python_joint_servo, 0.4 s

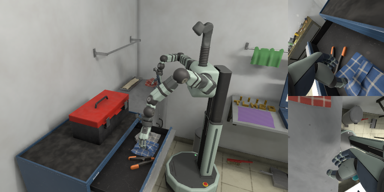R joints 96 85 89 128 73 -9 121, 399 -306 1000, 72 36 -59, -64 2 -76, 24, tips 13 21 104, 18 57 105, 3 58 105, -11 58 102. L joints 127 34 4 90 38 -9 25, 495 461 942, -8 -21 -97, -35 -91 22, 48, tips 12 -9 104, 18 -69 105, 3 -70 105, -10 -70 102. Torso joints 798. Base. Camera 509 1427 1734, -1 -90 -44, -100 0 2
right.servo_j([1.674, 1.475, 1.552, 2.226, 1.277, -0.149, 2.113])
right.gripper.move(0.024)
right.move_thumb(0.013, 0.021, 0.104)
right.move_index(0.018, 0.057, 0.105)
right.move_middle(0.003, 0.058, 0.105)
right.move_ring(-0.011, 0.058, 0.102)
left.servo_j([2.213, 0.592, 0.071, 1.565, 0.670, -0.151, 0.438])
left.gripper.move(0.048)
left.move_thumb(0.012, -0.009, 0.104)
left.move_index(0.018, -0.069, 0.105)
left.move_middle(0.003, -0.070, 0.105)
left.move_ring(-0.010, -0.070, 0.102)
torso.move(0.798)
base.move(0.000, 0.000, 0.000)

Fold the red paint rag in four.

right.gripper.move(0.025)
right.move_index(0.018, 0.058, 0.105)
right.move_middle(0.003, 0.057, 0.105)
right.move_ring(-0.010, 0.058, 0.102)
left.servo_j([2.146, 0.444, 0.105, 1.755, 0.814, 0.170, 0.721])
left.move_index(0.018, -0.070, 0.105)
left.move_middle(0.003, -0.069, 0.105)
left.move_ring(-0.010, -0.069, 0.102)
